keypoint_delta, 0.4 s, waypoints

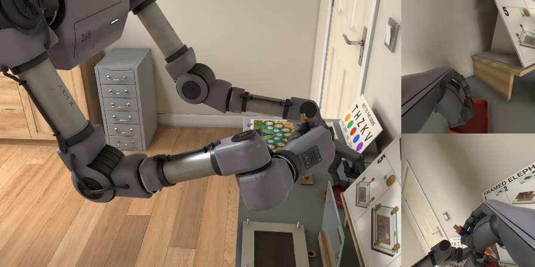R 211 422 762, 14 24 96, 93 -36 -5, 8, tips 15 34 124, 21 58 125, 5 57 125, -12 43 56, -28 40 51. L 374 670 884, 2 85 -53, -94 20 29, 0, tips 15 -38 108, 21 -52 109, 5 -44 67, -12 -41 59, -27 -39 54. Base. Camera 712, -1 49 87, 100 3 0

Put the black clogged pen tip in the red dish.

R500500500508497499493503500t505535483i499484493m500479487r500499500l500500500 L499520500500501500500501500t501499500i500501500m500500500r500501501l500500500 B500500500
